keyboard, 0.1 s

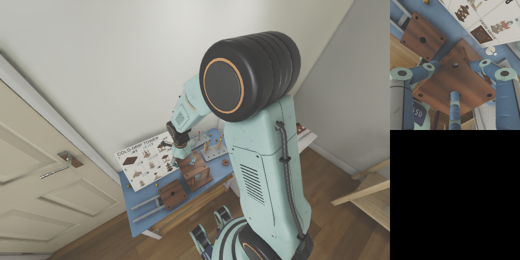R -65 607 350, -1 100 0, 72 1 70, 59, tips 0 -36 145, 32 18 146, -34 20 146. Base. Camera 811, 0 73 69, 100 0 0

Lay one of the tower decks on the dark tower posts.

> d8 f7 w6 x15
